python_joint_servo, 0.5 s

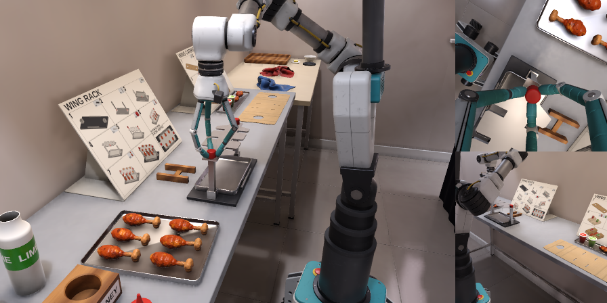R joints 135 -15 -91 95 125 -77 96, 351 291 996, 0 0 -100, 99 17 0, 17, tips 0 -14 199, 16 10 199, -11 7 199. Torso joints 243. Base. Camera -52 1040 1399, 39 -81 -43, -90 -43 0
arm.servo_j([2.348, -0.258, -1.587, 1.660, 2.176, -1.352, 1.677])
arm.gripper.move(0.017)
arm.move_thumb(0.000, -0.014, 0.199)
arm.move_index(0.016, 0.010, 0.199)
arm.move_middle(-0.011, 0.007, 0.199)
torso.move(0.243)
base.move(0.000, 0.000, 0.000)

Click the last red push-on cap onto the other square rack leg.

arm.servo_j([2.354, -0.257, -1.574, 1.651, 2.186, -1.371, 1.674])
arm.gripper.move(0.002)
arm.move_thumb(0.001, 0.003, 0.193)
arm.move_index(-0.010, -0.008, 0.187)
arm.move_middle(0.007, -0.001, 0.192)
